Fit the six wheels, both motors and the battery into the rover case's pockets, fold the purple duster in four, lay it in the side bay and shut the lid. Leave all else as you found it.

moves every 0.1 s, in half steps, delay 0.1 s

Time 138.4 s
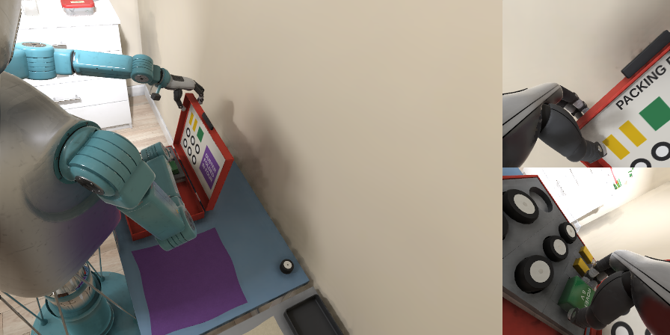C546 R456731462530594513469497595042t514518624i521574625m504577625e478682367 L473679496527595514415531456050t515486625i521421625m504420625e368634462

R503510502492500516500
R505512503495500511500t502509499i500495499m500496499
R503510499t500503500i500498500m500499500
R501504498499500502500t500499500i500501500m500501500
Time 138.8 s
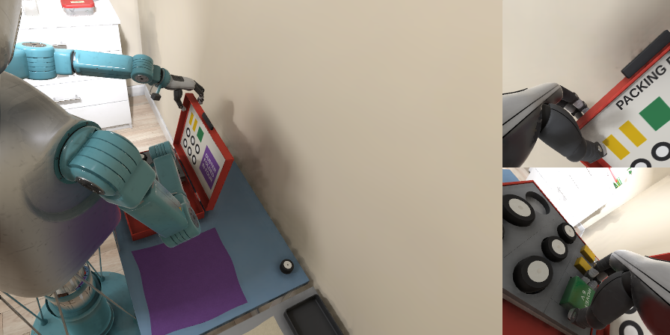C546 R456733462520598508469498595042t514518624i521574625m504577625e480680368 L473679496527595514415531456050t515486625i521421625m504420625e368634462

Rt500499500i500502500m500502500
R500502500t500499500i500503500m500502500
Rt500498500i500504500m500503500 L500500500
Rm500501500
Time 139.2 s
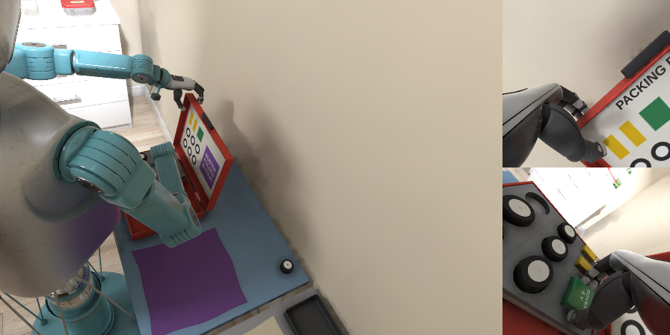C546 R456733462519598508469498595046t514516624i521575625m504579625e480680368 L473679496527595514415531456050t515486625i521421625m504420625e368634462

Ri500504500
R500500500t500498500i500504500m500501500
R500482500i500505501
R502464497500502500500
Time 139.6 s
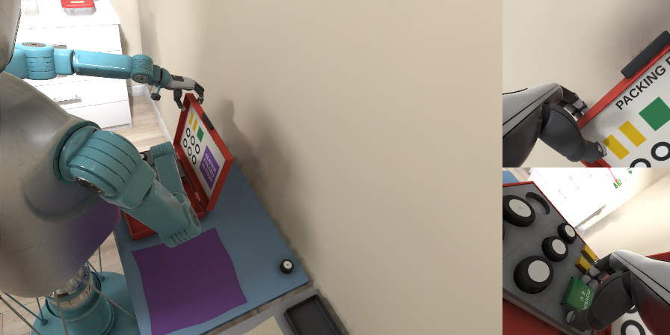C546 R456732462520598508469499595051t514514624i521580625m504581625e480680368 L473679496527595514415531456050t515486625i521421625m504420625e368634462

R507464483502510501500i500501500
R509474465504518501500t501499500
R514480447504526501500
R520478434506534502500
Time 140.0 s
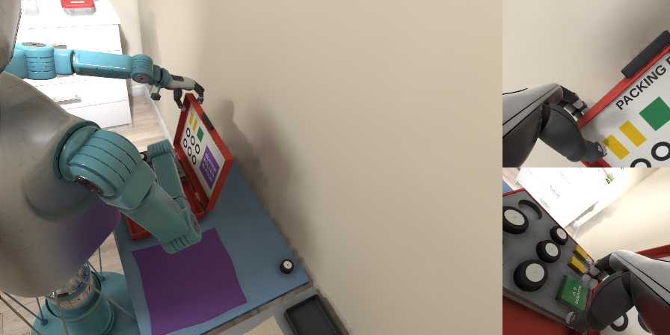C546 R458725457520598508478496597053t514513624i521582625m504581625e481681364 L473679496527595514415531456050t515486625i521421625m504420625e368634462

R522480428507538500500
R523482426507538500500
R525484427506538499500
R526484429506538499500
